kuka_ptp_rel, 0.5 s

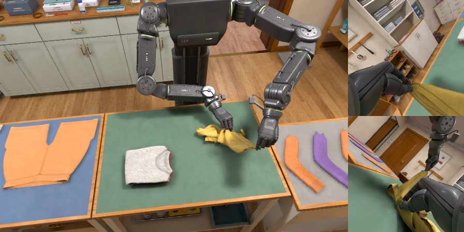R joints 41 15 -91 97 -32 -61 88, 471 108 826, 52 23 -82, 75 34 57, 0, tips 12 33 106, 14 44 106, 5 37 59, -8 34 53, -17 33 48. L joints 85 41 -96 85 61 -36 35, 661 142 976, 19 -9 -98, -89 41 -21, 0, tips 14 -34 105, 15 -46 106, 5 -38 53, -9 -36 47, -18 -35 43. Torso joints 745. Base. Camera 1080 -178 1695, -64 3 -77, 9 99 -4

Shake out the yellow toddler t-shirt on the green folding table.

R: PTP_REL {A1 2.81, A2 1.97, A3 1.30, A4 7.02, A5 7.73, A6 -3.68, A7 -5.31}
R: SET_middle({middle_x 0.0, middle_y 0.1, middle_z -3.1})
R: SET_ring({ring_x 0.2, ring_y -0.2, ring_z -3.7})
R: SET_little({little_x -0.1, little_y 0.6, little_z -3.7})
L: PTP_REL {A1 -0.10, A2 -0.01, A3 -0.02, A4 -0.05, A5 -0.10, A6 0.09, A7 0.04}
SET_torso({t1 0.9})
